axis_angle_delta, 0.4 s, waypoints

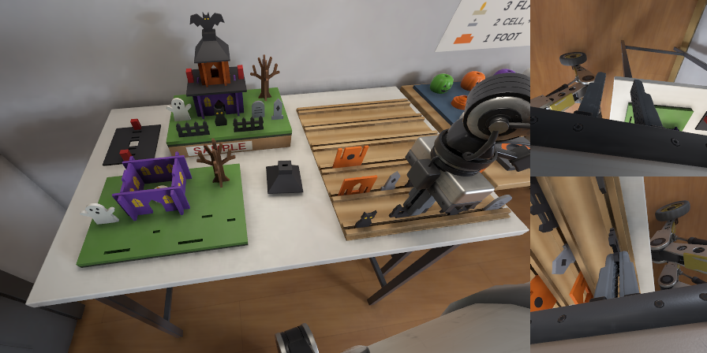R 266 -351 66, 0 0 -100, -99 15 0, 5. L 331 401 167, 0 0 -100, 97 -26 0, 34. Base. Head -17 50. Camera 113 -23 438, 61 -19 -77, -29 -96 0

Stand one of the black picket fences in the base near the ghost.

right position: 1.0 5.6 5.8; rotation: -0.19 0.97 0.13 0.1; gripper: 0.0
left position: 0.0 0.0 0.0
